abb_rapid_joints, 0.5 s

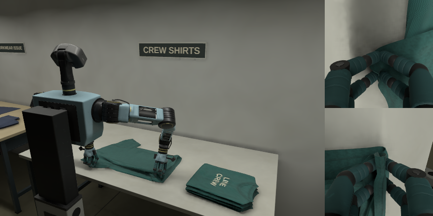R joints 75 52 -123 81 101 -66 -153, 346 -345 36, -42 0 -91, -91 4 42, 0, tips 18 -4 131, 19 9 132, -19 10 133, -19 -4 130. L joints 58 43 -112 110 -132 61 80, 309 152 14, 0 0 -100, 100 -3 0, 0, tips 19 7 128, 19 -4 127, -19 -8 128, -19 8 128. Torso joints 832. Base. Camera -794 -880 865, 87 39 -30, 40 -92 -2
T_ROB_R: MoveAbsJ [74.9,52.3,-123.2,81.4,100.6,-65.8,-152.7], vmax, fine, tool0;
T_ROB_R: g_MoveTo 0.0;
T_ROB_R: Set_thumb [18.3,-3.8,131.4];
T_ROB_R: Set_index [18.6,9.1,132.3];
T_ROB_R: Set_middle [-18.6,9.8,132.9];
T_ROB_R: Set_ring [-18.6,-4.2,130.3];
T_ROB_L: MoveAbsJ [58.4,43.4,-111.7,109.8,-131.6,60.9,80.3], vmax, fine, tool0;
T_ROB_L: g_MoveTo 0.0;
T_ROB_L: Set_thumb [18.7,7.0,127.8];
T_ROB_L: Set_index [18.6,-3.6,126.6];
T_ROB_L: Set_middle [-18.6,-7.9,128.4];
T_ROB_L: Set_ring [-18.6,7.8,128.4];
Set_torso [832.0];
Set_base [0.0,0.0,0.0];

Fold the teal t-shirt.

T_ROB_R: MoveAbsJ [74.9,52.3,-123.2,81.3,100.6,-65.8,-152.8], vmax, fine, tool0;
T_ROB_R: Set_thumb [18.5,24.5,112.0];
T_ROB_R: Set_index [18.6,-32.0,100.7];
T_ROB_R: Set_middle [-18.6,-32.1,100.7];
T_ROB_R: Set_ring [-18.6,31.3,102.5];
T_ROB_L: MoveAbsJ [58.8,44.0,-111.5,111.3,-131.6,61.8,80.7], vmax, fine, tool0;
T_ROB_L: Set_thumb [18.7,-12.1,117.1];
T_ROB_L: Set_index [18.6,23.2,108.1];
T_ROB_L: Set_middle [-18.6,23.9,106.6];
T_ROB_L: Set_ring [-18.6,-24.7,105.7];
Set_base [0.1,0.0,0.0];
